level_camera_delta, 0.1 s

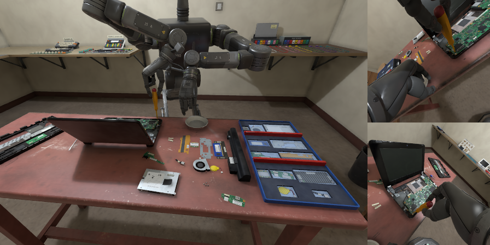R -128 257 629, -3 99 -13, -96 -7 -28, 8, tips 16 30 125, 16 60 126, 7 45 63, -10 43 56, -22 41 51. L -3 356 656, 0 100 0, 18 0 98, 9, tips 15 -30 125, 15 -64 126, 6 -43 75, -10 -40 66, -21 -39 60. Base. Camera 399, -1 54 84, 100 2 0

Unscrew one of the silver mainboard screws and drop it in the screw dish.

R500499500500500500492t501510497i501490497m500500500r500499501l500500500 L500500500t500500500i500500500m500500500r500501499l500500499 B500500500
